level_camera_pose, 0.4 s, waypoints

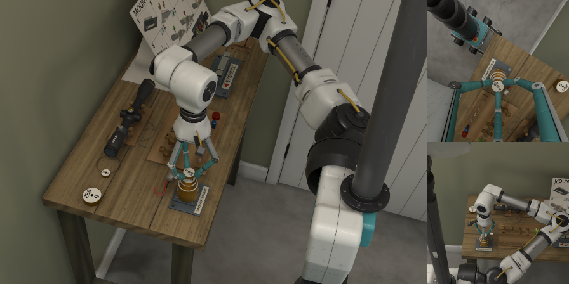R 18 985 784, 0 100 0, -96 0 27, 25, tips 0 -19 198, 17 10 199, -16 10 198. Camera 1092, 6 74 67, 100 -8 0
R504746446500600500404500527025t500500500i500500500m500500500

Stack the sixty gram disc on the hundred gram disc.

R504749446500600500404500527012t500501500i498499499m501499499
